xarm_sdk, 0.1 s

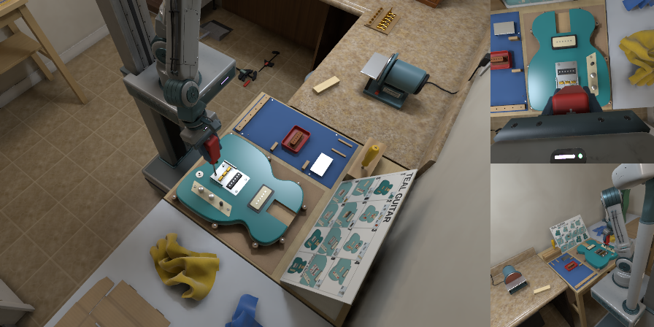R 397 -216 211, 34 1 -94, 0 -100 -1, 42. Base. Camera 747 -555 988, -28 41 -87, 82 58 1
arm.set_servo_cartesian([397.2, -215.6, 211.5, -179.4, -19.6, -0.4])
arm.set_gripper_position(323)
base.move(0.0, 0.0, 0.0)

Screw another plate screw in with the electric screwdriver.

arm.set_servo_cartesian([397.9, -214.8, 202.8, -179.7, -19.2, -0.3])
arm.set_gripper_position(246)
